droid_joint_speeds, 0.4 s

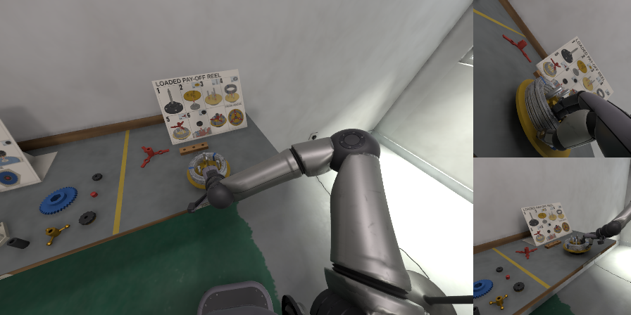R joints 111 25 60 125 33 67 -74, 477 48 60, 32 5 -95, 92 24 32, 15, tips 13 27 105, 18 57 104, 5 53 105, -10 57 102. Torso joints 718. Base. Head -7 47. Camera 131 -11 550, 68 -8 -73, -12 -99 0

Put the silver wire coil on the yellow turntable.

[-0.01, -0.02, 0.01, -0.02, 0.03, 0.03, 0.02, 0.99, 0.000, 0.000, 0.000, 0.001, 0.004, 0.005, 0.000, 0.000, 0.000, -0.001, 0.004, 0.002, 0.000, 0.000, 0.000, 0.000, 0.00, 0.00]
